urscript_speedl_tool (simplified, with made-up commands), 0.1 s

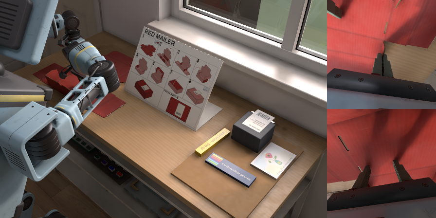R -349 993 1359, 14 97 18, -78 0 63, 59. L -423 949 1517, -1 100 0, -77 0 64, 2. Base. Camera 1009, 0 64 77, 100 0 0

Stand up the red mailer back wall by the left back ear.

right: speedl(in_tool([0.000, 0.000, 0.000, 0.00, 0.00, 0.00]), a=5)
right: rq_move(117)
left: speedl(in_tool([0.074, 0.002, -0.017, 0.03, -0.23, -0.02]), a=5)
left: rq_move(247)
set_base([0.000, 0.000, 0.00])
